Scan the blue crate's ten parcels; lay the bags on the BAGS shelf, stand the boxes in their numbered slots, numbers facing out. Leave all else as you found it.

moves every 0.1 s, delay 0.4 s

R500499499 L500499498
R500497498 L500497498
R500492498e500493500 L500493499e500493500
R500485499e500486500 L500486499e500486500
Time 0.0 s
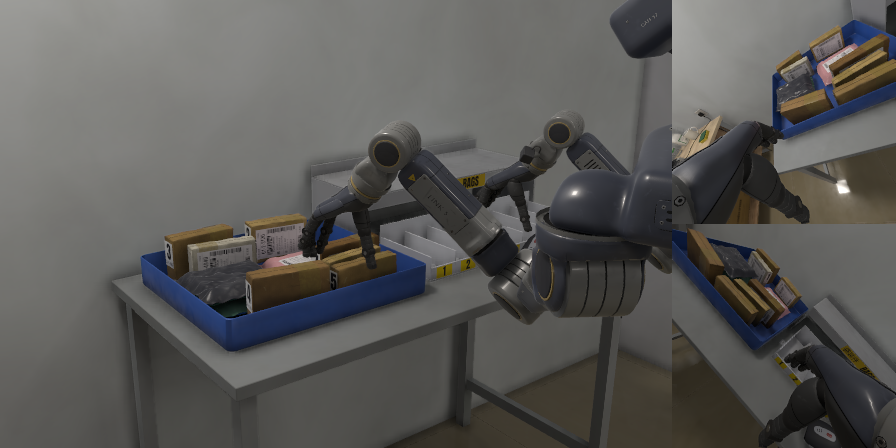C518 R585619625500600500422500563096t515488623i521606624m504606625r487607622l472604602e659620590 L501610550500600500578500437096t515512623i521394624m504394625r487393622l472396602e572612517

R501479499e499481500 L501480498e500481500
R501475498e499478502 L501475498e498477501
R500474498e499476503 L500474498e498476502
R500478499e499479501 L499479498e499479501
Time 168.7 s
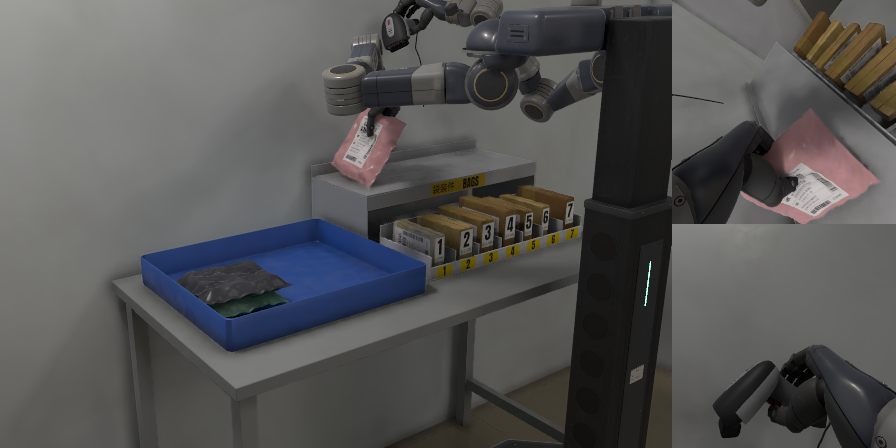C518 R542523761431559541456420541037t515517624i521569625m504570625r488569622l472567609e638574750 L526593734467594510423479439003t516475623i520457623m505457623r488453622l472412610e505551641

L511520506497499504500
L510520506497499504500
L508516504498499503500
L506510502499499502500
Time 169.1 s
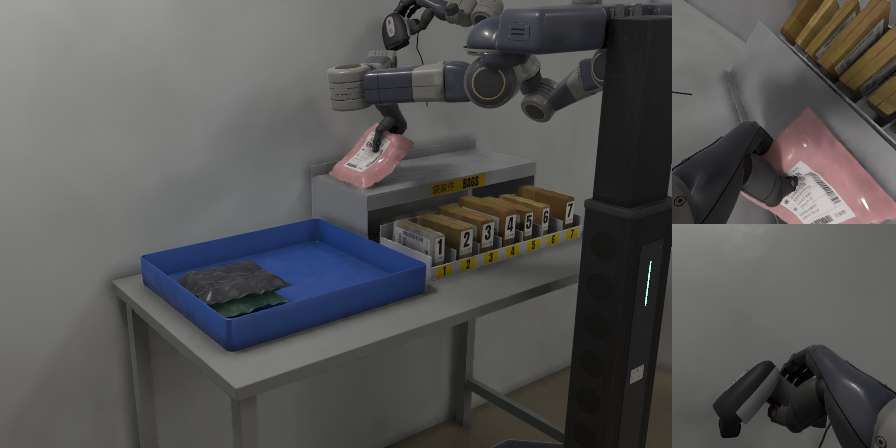C518 R543523761430559541457420541037t515517624i521569625m504570625r488569622l472567609e638573750 L529604736458591500428467439003t516475623i520457623m505457623r488453622l472412610e507551649

L503505500
Le502497504
hold
hold
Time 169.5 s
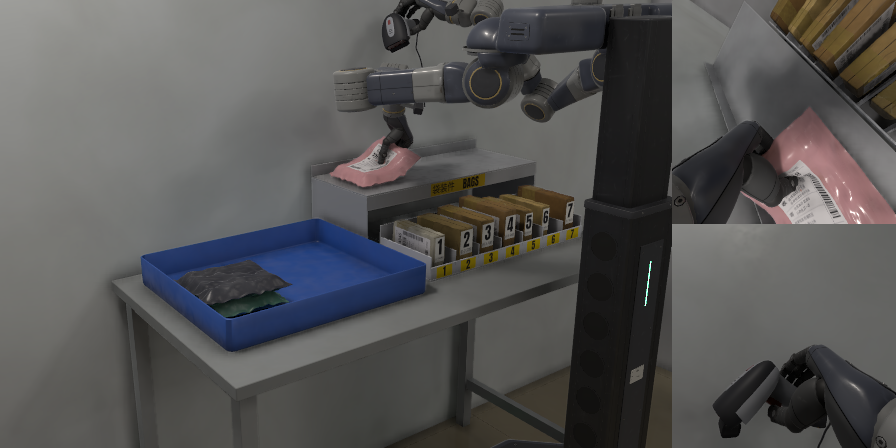C518 R543523761431559541457420541037t515517624i521569625m504570625r488569622l472567609e638573750 L533612739453588496431461439003t516475623i520457623m505457623r488453622l472412610e510553656

hold
hold
hold
R500499498
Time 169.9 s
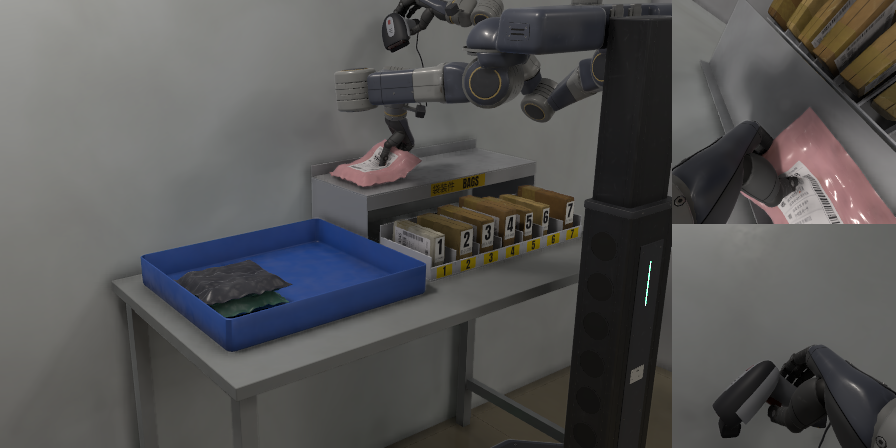C518 R543523761430559541457420541037t515517624i521569625m504570625r488569622l472567609e638573750 L534614739452588495432459439003t516475623i520456623m505457623r488453622l472412610e510553657

hold
hold
hold
hold
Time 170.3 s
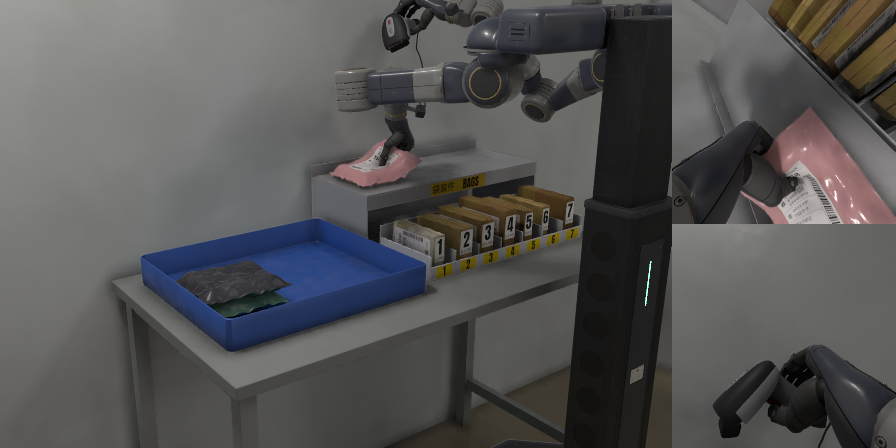C518 R543523761430559541457420541037t515517624i521569625m504570625r488569622l472567609e638573750 L534614739452588495432459439003t516475623i520456623m505457623r488453622l472412610e510553657

hold
hold
hold
hold
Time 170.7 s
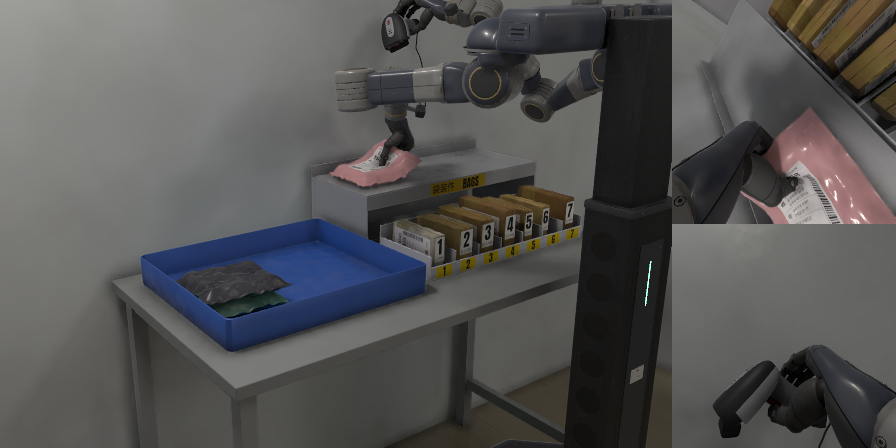C518 R542523761431559541457420541037t515517624i521569625m504570625r488569622l472567609e638573750 L534614739452588495432459439003t516475623i520456623m505457623r488453622l472412610e510553657

Lt501484496
Lt501488497i500504498m500497500r499495501
Lt500503500i502481504m499478504r497480503l500497499
Lt499518501i501465504m499463504r497462502
Lt499522501i500463501m500464501r500464499l501496499
Lt499521500i499471497r502475497
Lt500509500i500483497m500486498r501491498
Lt500502500i500489499r501496499
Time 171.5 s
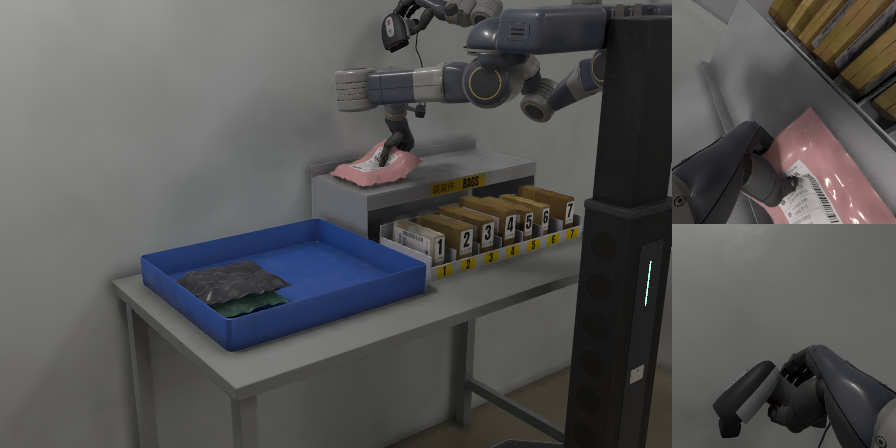C518 R542523761430559541457420541037t515517624i521569625m504570625r488569622l472567609e638573750 L534614739452588495432459439010t516475623i521451625m504450625r487447623l472411609e510553657

Rt501529493m501492497r499496499 Li500492499
L501501499i501492499
Lt500499500
Li501493500
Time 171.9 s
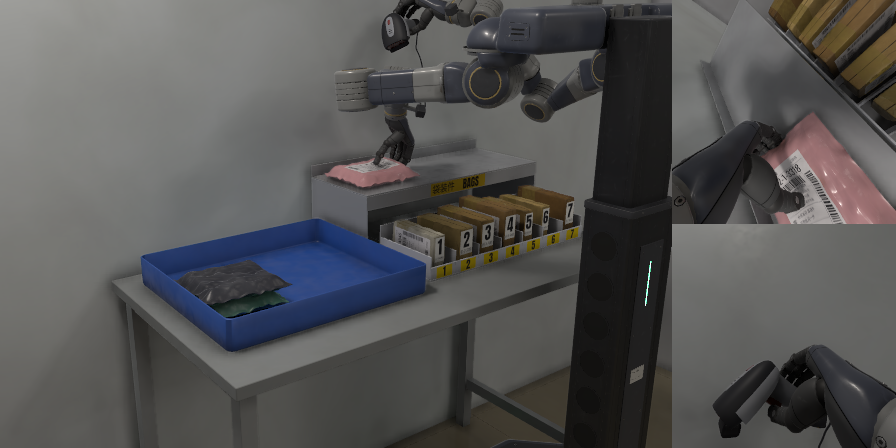C518 R542523761430559541457420541037t515517624i521569625m504570625r488569622l472567609e638573750 L534614739452588495432459439070t515499624i520414625m504413626r487410622l472407608e510553657

hold
L501501499499500501500
Li501493500
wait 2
Li501493499
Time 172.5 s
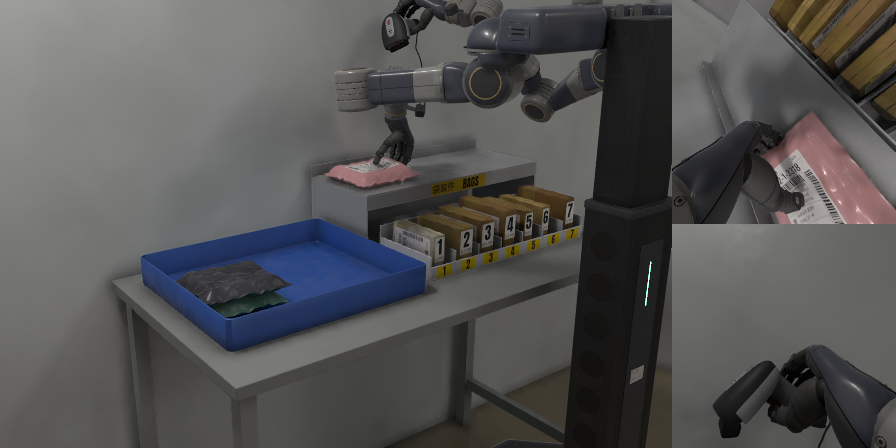C518 R542523761430559541457420541037t515517624i521569625m504570625r487569622l472567609e638573750 L533614739453588495432460439073t515497624i521410625m504409625r487409622l472407608e510553656

hold
R503501502499500500500 L503502501i502492499
R506503506497500499500 L507502503
R513506512494500498500 L512501506
R520508518491499497500 L516501509i501492499
R527508521488498497500 L517498510500500500500
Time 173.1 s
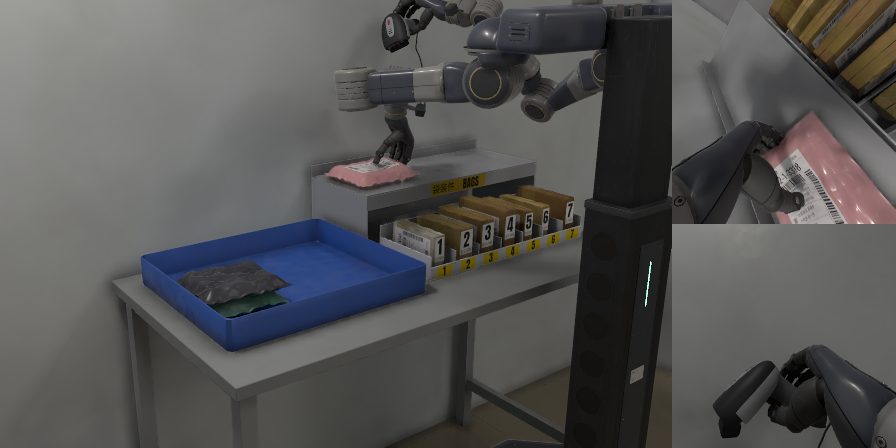C518 R542523761431559541457420541037t515517624i521569625m504570625r487569622l472567609e638574750 L533613739452588495432459439073t515497624i521410626m504409625r487408622l473407608e510553657

R532508521486497498500 L516495509500500499500e507496513
R536506517486496499500 L513485507502501497500e503494506
R538503513487495499500 L509474504504502495500t500502500i499502500m500498500r500498500l500498499e499494499
R536500508488495500500 L502468497505502493500t500511500i499496501m500489500r500490500l500492496e493496488
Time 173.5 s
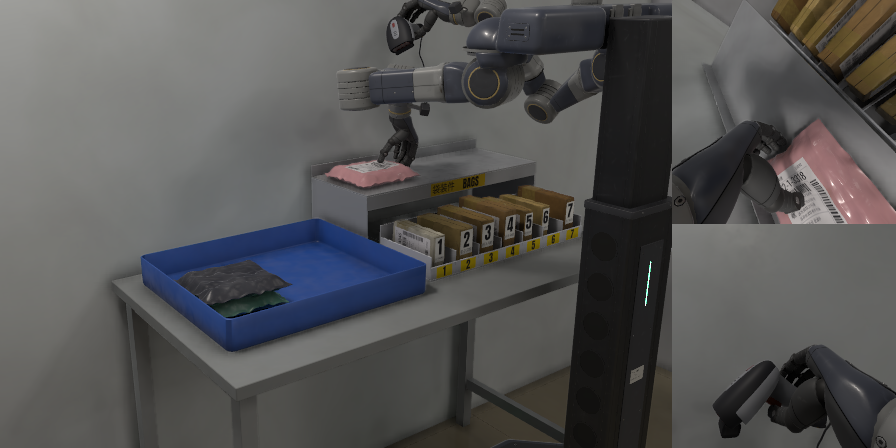C518 R547527765432564536454425547037t515517624i521569625m504570625r487569622l472567609e641575751 L537613742452588495432459439073t515497624i521409625m504409625r487409622l473407608e512553660

R533499505488496500500 L495468490506503492500t500512500i499494501m500488500l500491496e489498480
R526499502491497500500 L484478479504502493500r500491500l500494497e486499472
R517498501494498500500 L474491467500500496500l500498499
R509498500 L468500458498500497500l500499500
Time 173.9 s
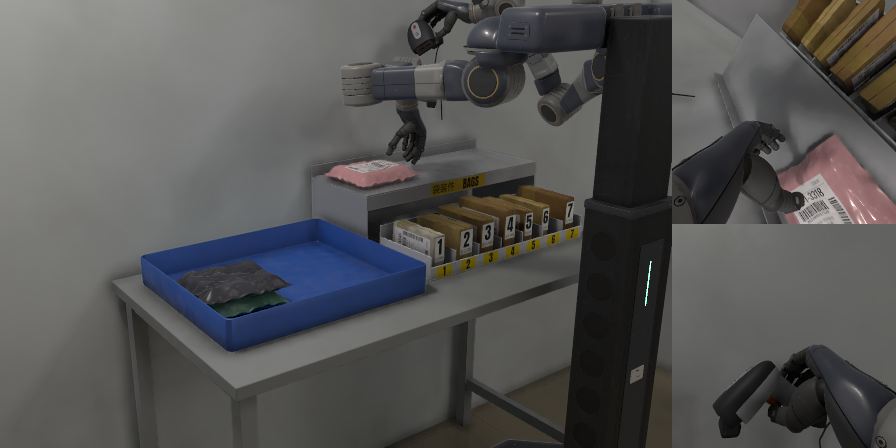C518 R560530773432571520450436558037t515517624i521569625m504570625r487569622l472567609e652577752 L543609745455589497430463439077t515497624i522402625m504409625r487409622l473407608e513551663

R503498498499499500500 L465505453498500497500e488510452
L463507451498500498500e491507450
L464508451497500498500
R501499499 L465508452497499498500
